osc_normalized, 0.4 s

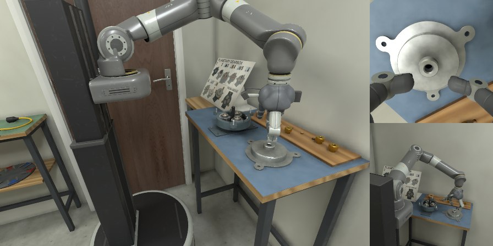R 540 -285 69, 2 4 -100, 51 86 4, 44, tips 0 -35 158, 30 122 159, 0 32 160, -30 119 162. Camera 176 -758 372, 15 90 -41, 98 -19 -7

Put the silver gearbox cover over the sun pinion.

[-0.002, -0.011, -0.163, 0.000, 0.000, 0.000, 0.43, 0.000, 0.000, 0.000, 0.000, 0.000, 0.000, 0.000, 0.000, 0.000, 0.000, -0.013, 0.010]
